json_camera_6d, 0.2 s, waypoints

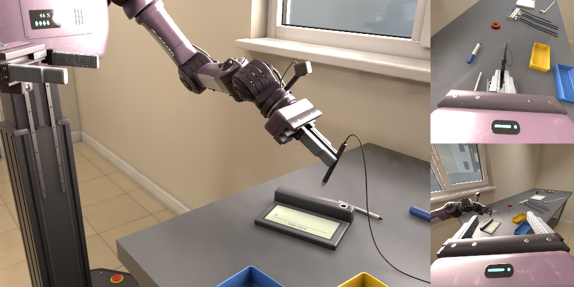R -207 -112 606, 99 10 -6, -9 35 -93, 110. L 209 25 742, 65 71 -29, -63 29 -72, 8. Camera 439, 0 -93 -37
{"right": {"position": [-0.207, -0.112, 0.606], "rotation": [0.071, -0.933, -0.353, -0.087, 0.347, -0.934], "gripper": 0.110}, "left": {"position": [0.209, 0.025, 0.742], "rotation": [0.429, -0.645, -0.632, -0.632, 0.286, -0.720], "gripper": 0.008}}

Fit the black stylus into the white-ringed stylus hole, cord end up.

{"right": {"position": [-0.207, -0.112, 0.606], "rotation": [0.071, -0.933, -0.353, -0.088, 0.347, -0.934], "gripper": 0.110}, "left": {"position": [0.234, 0.033, 0.761], "rotation": [0.224, -0.811, -0.541, -0.676, 0.270, -0.686], "gripper": 0.000}}
